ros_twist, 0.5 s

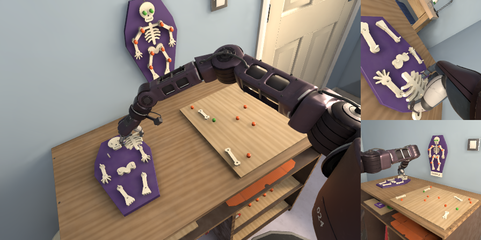R 623 -330 77, 13 -18 -98, 81 58 0, 39, tips 12 5 104, 13 76 105, 5 37 57, -9 34 50, -18 34 46. Base. Camera 321 147 640, 16 -70 -69, -99 -10 -13

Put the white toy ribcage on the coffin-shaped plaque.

twist: {linear: {x: 0.000, y: 0.000, z: 0.000}, angular: {x: 0.00, y: 0.00, z: 0.00}}
gripper: {position: 0.024}
thumb: {thumb_x: 0.000, thumb_y: 0.000, thumb_z: 0.000}
index: {index_x: 0.000, index_y: 0.000, index_z: 0.000}
middle: {middle_x: 0.000, middle_y: 0.000, middle_z: 0.000}
ring: {ring_x: 0.000, ring_y: 0.000, ring_z: 0.000}
little: {little_x: 0.000, little_y: 0.000, little_z: 0.000}
cmd_vel: {linear: {x: 0.099, y: 0.072}, angular: {z: 0.003}}
